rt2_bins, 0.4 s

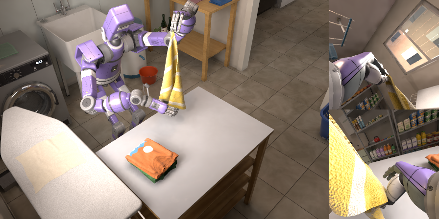R 637 -19 946, 7 82 -57, 100 -8 0, 73, tips 15 3 124, 21 91 126, 4 90 125, -12 91 122. L 607 34 1402, 34 -75 -57, -23 52 -82, 0, tips 16 -44 124, 22 -52 126, 5 -43 122, -13 -47 122. Base. Camera 1584 -920 2102, -55 49 -67, 69 73 -3

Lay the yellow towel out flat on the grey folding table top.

0 127 128 136 128 128 128 62 128 128 128 128 128 128 128 128 128 128 128 128 128 128 128 128 128 128 255 128 128 128 128 128 128 128 128 128 128 128 128 128 128 128
